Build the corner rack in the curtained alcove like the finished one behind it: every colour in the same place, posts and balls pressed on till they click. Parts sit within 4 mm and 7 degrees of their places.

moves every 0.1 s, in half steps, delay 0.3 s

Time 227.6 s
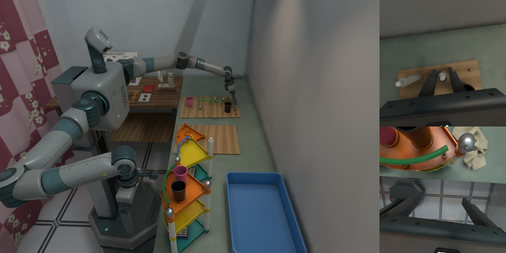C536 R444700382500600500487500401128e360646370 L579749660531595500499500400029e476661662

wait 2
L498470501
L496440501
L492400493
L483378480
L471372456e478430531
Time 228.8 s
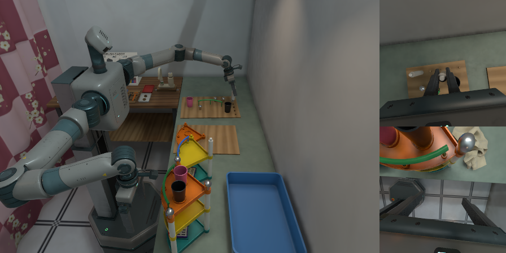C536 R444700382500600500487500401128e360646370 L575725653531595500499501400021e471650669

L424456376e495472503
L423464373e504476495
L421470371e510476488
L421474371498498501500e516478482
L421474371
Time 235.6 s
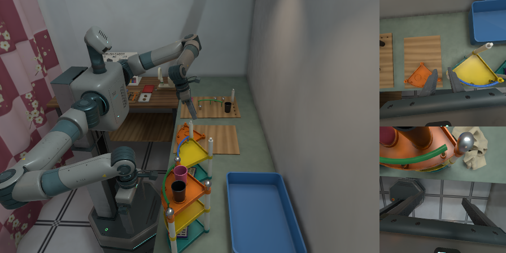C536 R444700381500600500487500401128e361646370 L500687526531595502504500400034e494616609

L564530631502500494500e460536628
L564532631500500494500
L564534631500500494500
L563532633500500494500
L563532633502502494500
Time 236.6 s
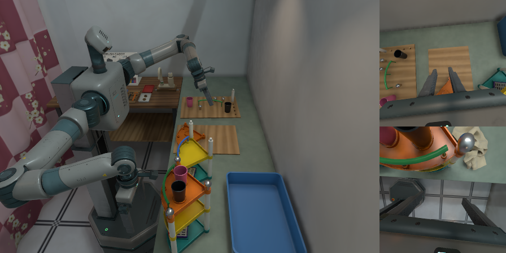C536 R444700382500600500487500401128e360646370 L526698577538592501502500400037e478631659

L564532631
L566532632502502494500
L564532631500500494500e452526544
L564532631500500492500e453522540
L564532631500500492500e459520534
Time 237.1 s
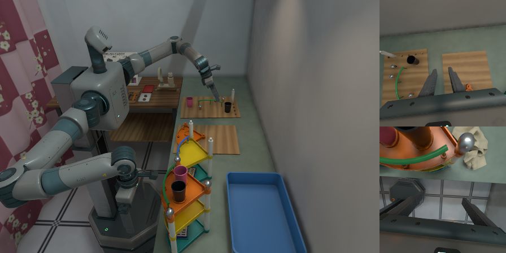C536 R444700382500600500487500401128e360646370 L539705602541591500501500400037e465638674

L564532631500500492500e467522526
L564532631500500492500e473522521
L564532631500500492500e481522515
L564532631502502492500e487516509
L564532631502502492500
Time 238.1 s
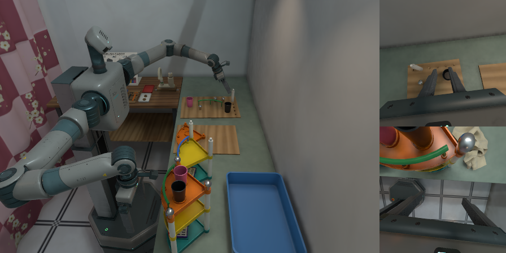C536 R444700382500600500487500401128e361646370 L565718654548588500500500400037e453646684

L554528607502500494500e541524466
L544520586502500494500
L527512552
L513504527
hold
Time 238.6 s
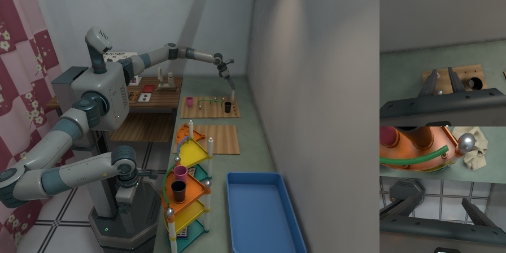C536 R444700382500600500487500401128e361646370 L577725679551586499499500400037e458652680

hold
hold
hold
hold
hold
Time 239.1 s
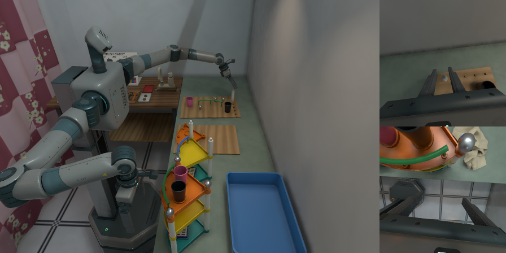C536 R444700382500600500487500401128e360646370 L581727686553585500499500400037e462653677

L499496498
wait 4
L496518499
L496538499
L496558501
L498564501
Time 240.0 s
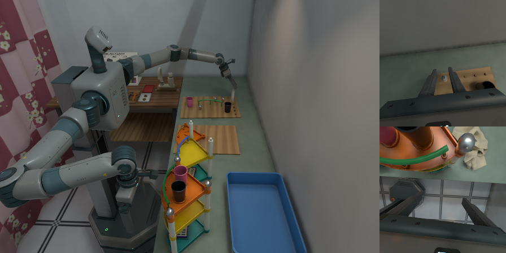C536 R444700382500600500487500401128e360646370 L581727685553585500499500400037e462653677

L498570501
L498570499
L498566499
L496558499
L496540499
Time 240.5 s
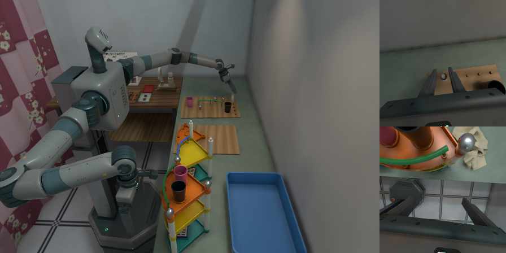C536 R444700382500600500487500401128e361646370 L581738685553585500499500400037e463658676

hold
hold
hold
L498498501500500500463
hold
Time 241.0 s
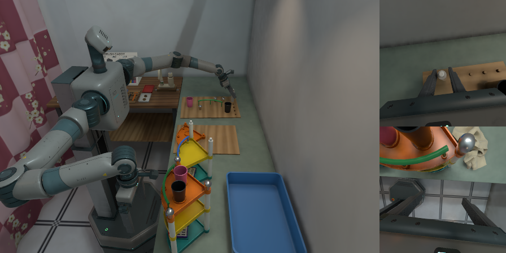C536 R444700382500600500487500401128e360646370 L581748685553585500499500400037e464664674

hold
L498498499
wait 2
L498470499e501480502
L497440497
L489406482
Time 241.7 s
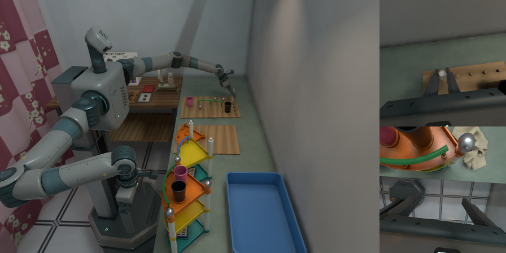C536 R444700382500600500487500401128e360646370 L581748685553585500499500400021e465664673

L477390458
L463396427500506500500
L454408399500514500500
L447428380500520500500e461458532
L445444369498524499500
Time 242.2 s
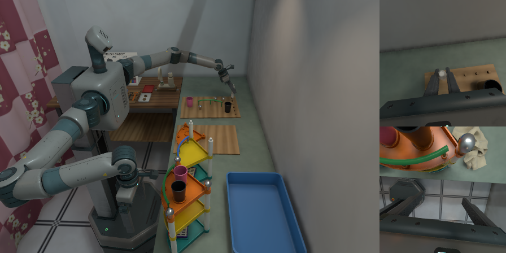C536 R444700382500600500487500401128e360646370 L579734682553585500499501400021e462657677

L440456364498526501500
L439462361498526501500
L439466361499526502500
L439470359499524502500e495488503
L437472359499524502500e503484497
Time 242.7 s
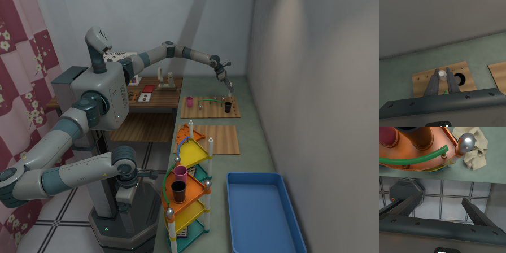C536 R444700382500600500487500401128e361646370 L569722658553585493486501401021e453649684

L439472359498522499500
L437472361498522499500
L437472361498522499500
L437470359499522502500
L439472361499522502500e537486473
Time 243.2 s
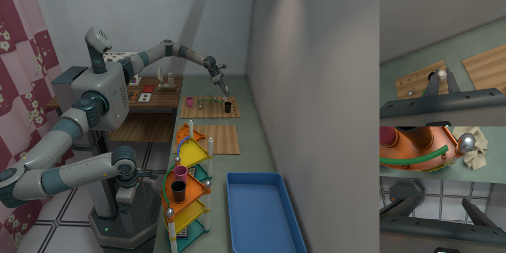C536 R444700382500600500487500401128e361646370 L558716630551585485471501404021e451647685

L439472361499522502500e543482469
L439472361498522499500e543482467
L437472361498522499500e550482458
L437472361498522499500e553480453
L438470363499522502500
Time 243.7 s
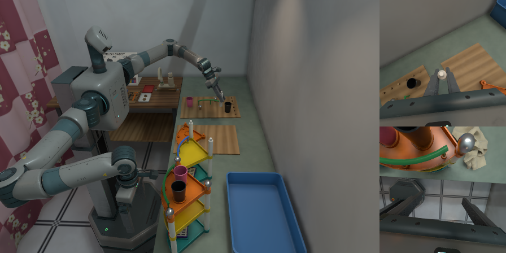C536 R444700382500600500487500401128e361646370 L546710603548585478457501410021e456644682

L438470363499522502500
L438470363499522502500
L436472362500524500500
L435474364500524500500e567480420
L436472362498522499500e567478413
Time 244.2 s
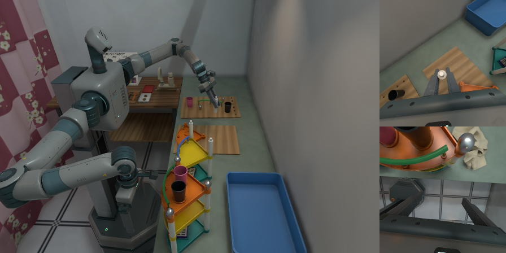C536 R444700382500600500487500401128e361646370 L534705575544585471444500417021e467640673

L436472362498522499500e565472406
L436472362498522499500
L435472364500522500500
L435470364500522500500
L437470365500522500500e553474384
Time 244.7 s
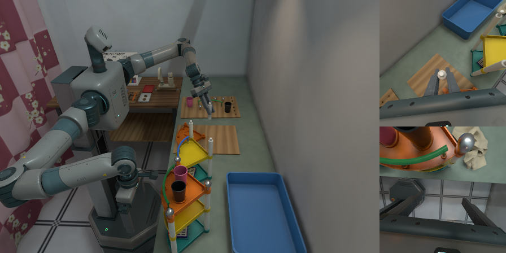C536 R444700382500600500487500401128e360645370 L523700548539585464432501426021e480636657

L437472365498522499500e546470380
L437470365498522501500
L435470364498522501500
L435470364498522499500
L435472364500522500500
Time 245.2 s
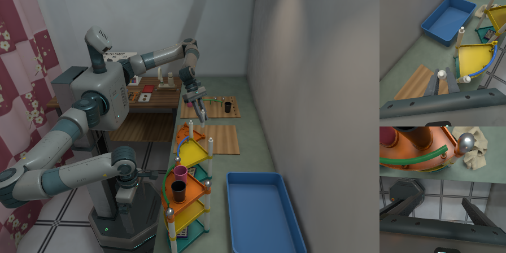C536 R444700381500600500487500401128e361646370 L511695520534585459422501437021e491631635

L435472364498522499500e517480365
L435472364498522499500
L435474364498524499500
L435478364498526499500
L434484364498528499500
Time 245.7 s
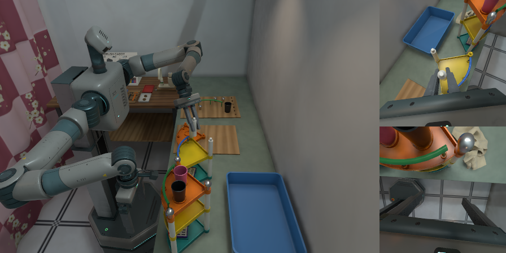C536 R444700381500600500487500401128e361646370 L499689493527585455414500449021e497626609

L435496364498530499500e488504369
L438518371498522499500
L444540384498514499500
L459560419
L476566453
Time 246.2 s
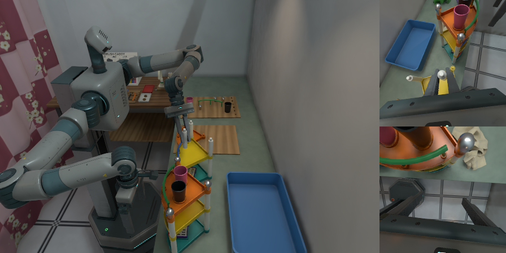C536 R444700381500600500487500401128e361646370 L487687466518585451406500466021e497624584

L489550482
hold
hold
hold
hold
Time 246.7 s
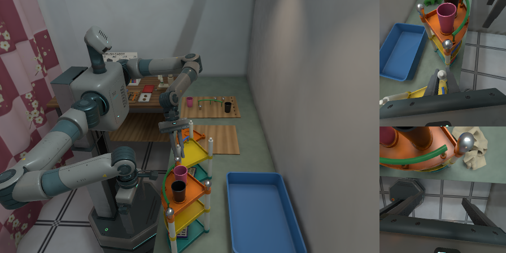C536 R444700381500600500487500401128e361646370 L481697452516585449405500470021e495631567

hold
L499498504
hold
L500498508
hold
hold
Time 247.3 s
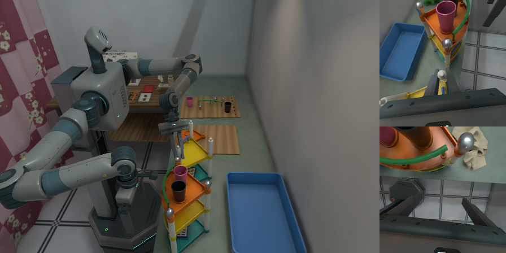C536 R444700381500600500487500401128e361646370 L480698452516585449405500470021e495632567

hold
hold
L499512504502500501500
L499526504
L499534504
L499532502
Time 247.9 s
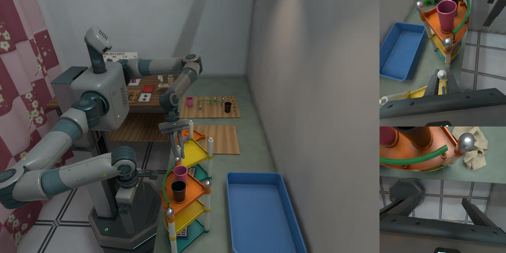C536 R444700381500600500487500401128e361646370 L481698452516585449405500470021e496632567

L499528502
L498526501
L497530503
L498532501e501518496
L498534501
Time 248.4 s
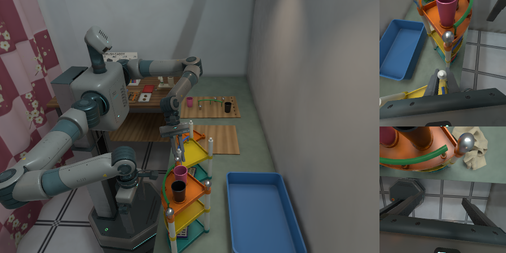C536 R444700381500600500487500401128e361646370 L481704452516585450405500470021e496635567

L497536503
L499538504
hold
L499528504
L499518504
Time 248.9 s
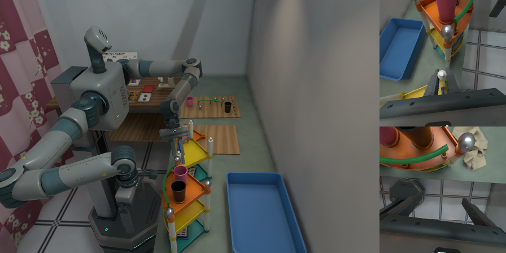C536 R443699382500600500487500401128e361646370 L481707452516585450405500470021e496637566

L499508504
L499500504
L499498504
hold
hold
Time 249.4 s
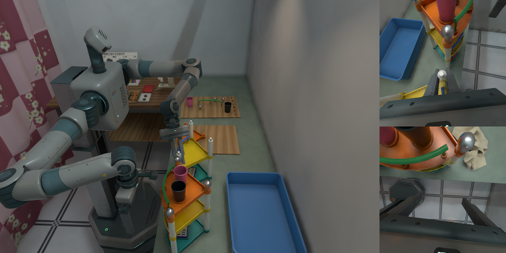C536 R444700381500600500487500401128e361646370 L481707452516585449405500470021e496638566

hold
hold
L497498503502500501513
hold
hold
L498496501500500500500
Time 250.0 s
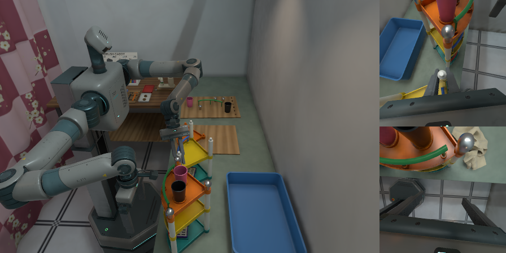C536 R444700381500600500487500401128e361646370 L481707452516585450405500470021e496637567

L499492502
L499470502498500499500
L499442504
L497404503e492440506
L497384512500500500497e489424509
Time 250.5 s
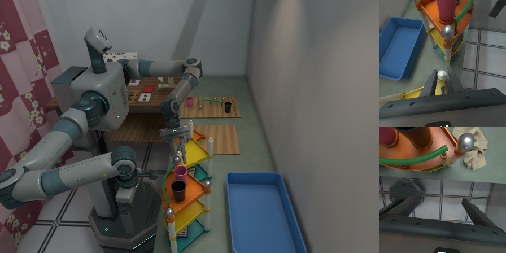C536 R444700381500600500487500401128e361646370 L481707452516585450405500470034e496637566

L495402546502498501500
L491440587508494502495
L489488624511490505500
L488520642517486507496
L488540649518486509500e512496589
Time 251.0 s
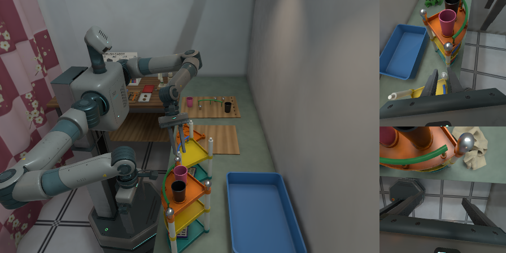C536 R444700381500600500487500401128e361646370 L480690455516585450405500469026e495626569

L488550647519486508497
L488556647519486508500
L490558647519486508500
L494560648518486509500
L500558648518486509500e500520598
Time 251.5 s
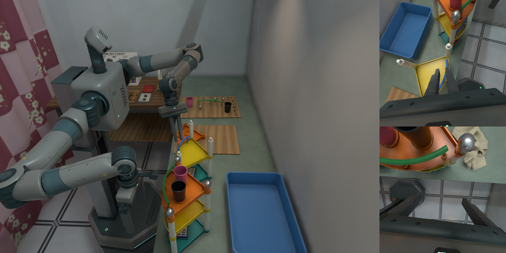C536 R444700382500600500487500401128e361646370 L479694482516590460408499461019e497623586

L505558645517486507500e496520599
L510558645517486507500e491520602
L514558644516486509500
L520556644516486509500
L527556641516486511500
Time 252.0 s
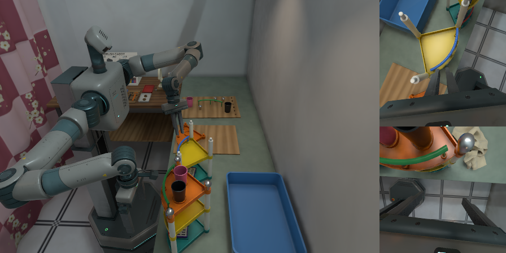C536 R444700382500600500487500401128e361646370 L479706511514595472412499452019e498627606

L532556641516486511500
L537556638516486511500e467532607
L541556637516486511500e462526601
L544556634516486509500
L546558634516486511500
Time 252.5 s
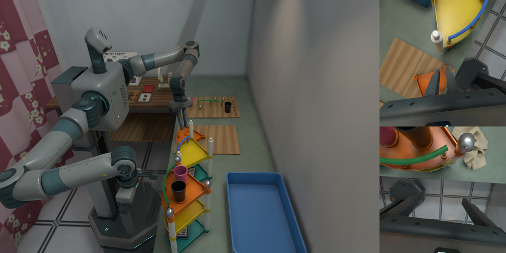C536 R444700382500600500487500401128e361646370 L483717538510598483417499444019e494633629

L545564632518486511500
L543572629518484511500
L541584616514488508500e470538554
L537594602511490505500
L527592572
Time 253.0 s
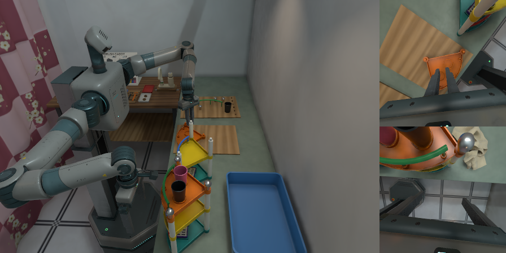C536 R444700381500600500487500401128e360646370 L492729564503600494423499436019e486639649

L514582544
L506556521
L502530509
hold
hold
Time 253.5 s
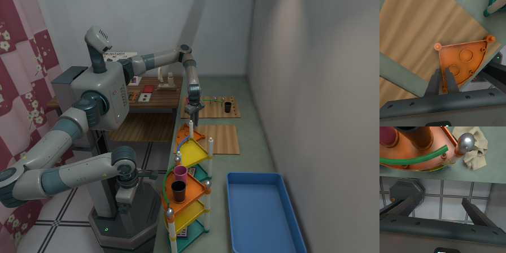C536 R444700382500600500487500401128e360646370 L498746580500600500426500432019e480647657

hold
hold
hold
L498498499
hold
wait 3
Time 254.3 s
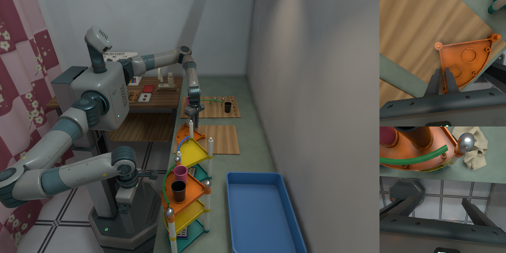C536 R444700381500600500487500401128e360646370 L499749581500600500426500432019e480650657

L499516502
L499532502
L499546502
L499546502
L499534502
hold
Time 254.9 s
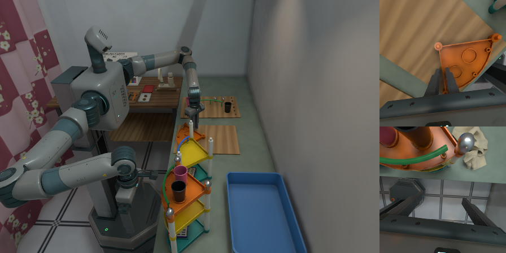C536 R444700381500600500487500401128e360646370 L499751580500600500426500432019e481651657

hold
hold
hold
L499498502500502500481
hold
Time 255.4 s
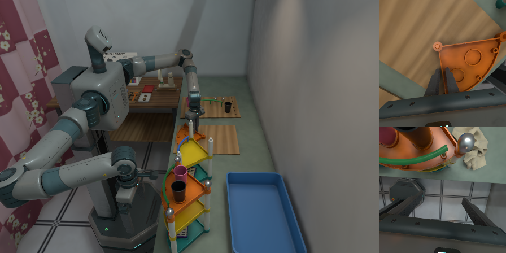C536 R444700381500600500487500401128e360646370 L499757580500600500426500432019e481655656

hold
hold
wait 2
L498472501e499482504
L498440501e498460508
L498400501e492440512
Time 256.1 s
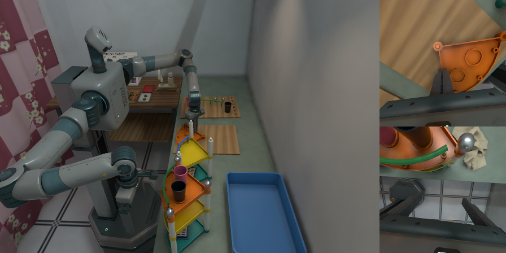C536 R444700381500600500487500401128e360646370 L499757580500600500426500433002e481655656

L498374501e490426514
L498356499
L499348498499500502500
L501348498
L503348497e484422504
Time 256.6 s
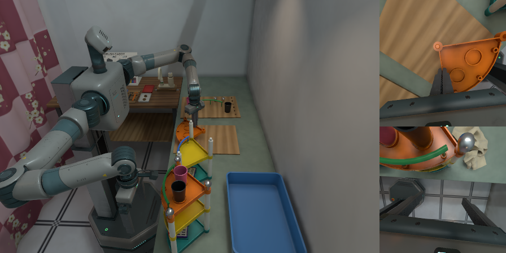C536 R444700381500600500487500401128e360646370 L499742580500600500426501433002e480647658

L504350493e486420498
L507350490e488420490
L511350484e492424483
L515352477500502500500e497428474
L525358466500504500500e505430462
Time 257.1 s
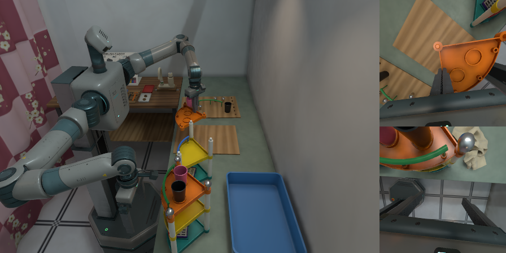C536 R444700382500600500487500401128e360646370 L500713579500600500426500433002e477631660

L535370452500506500500e514432444
L552404428500508500500
L569438408500508500500
L581472393500510500500
L586490384498510499500
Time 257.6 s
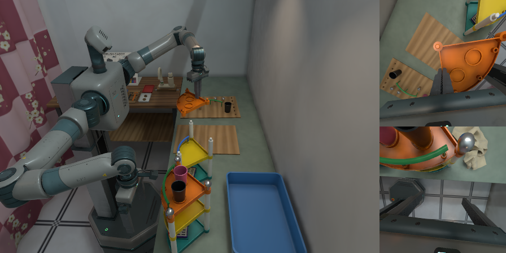C536 R444700382500600500487500401128e361646370 L505685573500600500424500435002e476617654

L589498382498510499500e555502370
L589500382497512497500
L588502384499512498500
L585502387499512498500
L575502401499510498500
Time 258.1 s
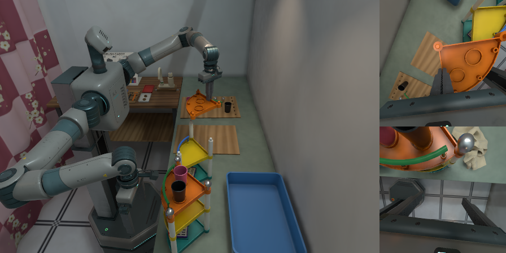C536 R444700381500600500487500401128e361646370 L521680551499600501420499440002e487613632

L561502420499508498500
L537500451
hold
hold
hold
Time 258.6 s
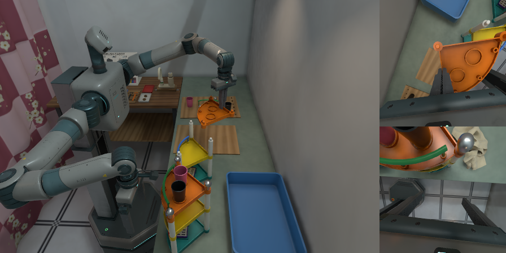C536 R444700381500600500487500401128e360646370 L536680531499600501416500446002e494615607

hold
hold
L480500484e501496484
L459500463e499492477
L436500442e498488464
